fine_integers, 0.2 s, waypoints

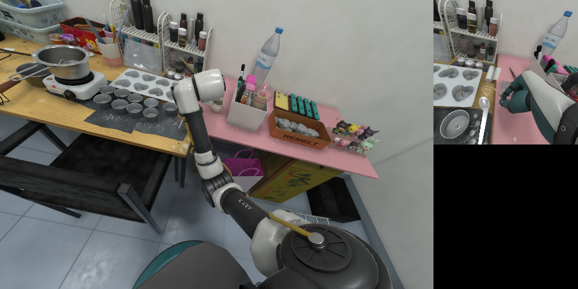R 639 -358 70, 43 6 -90, 44 -88 15, 0, tips 15 40 125, 17 53 126, 7 44 71, -9 41 63, -21 39 57. Base. Head -38 36. Camera 230 -57 430, 39 -49 -78, -57 -79 21
63860,-35760,7027,29232,7458,6889,0,1527,3966,12464,1684,5347,12597,667,4379,7108,-942,4062,6282,-2086,3941,5685,0,0,0,-6612,6283

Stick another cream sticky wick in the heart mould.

62557,-35449,6350,29751,5304,8431,0,1573,4344,12361,1731,4973,12484,665,4379,7156,-949,4070,6330,-2102,3942,5719,5,-12,2,-6605,6282
